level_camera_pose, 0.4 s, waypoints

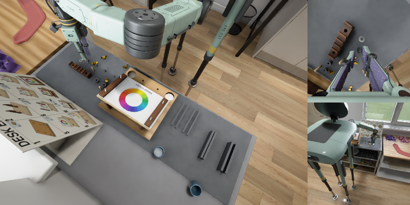R -302 541 461, 0 98 -18, -4 18 98, 19. Base. Camera 1375, 4 92 38, 100 -5 0
R424635365500598482496518598019 B500500500

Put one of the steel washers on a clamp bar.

R424635363501600497441503581023
